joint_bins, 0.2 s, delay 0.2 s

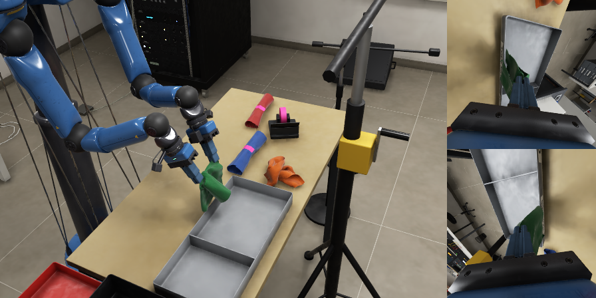R joints -9 15 101 3 -87 -82, 611 -121 212, 47 13 -88, -88 0 -47, 2. L joints -24 21 92 -3 -84 -68, 610 -11 212, 46 -15 -88, 89 0 46, 3. Torso joints 842. Base. Camera 1253 -1037 1165, -40 69 -60, 88 47 -6

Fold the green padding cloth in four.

129 137 105 129 141 126 11 131 137 105 130 142 125 2 128 128 128 128
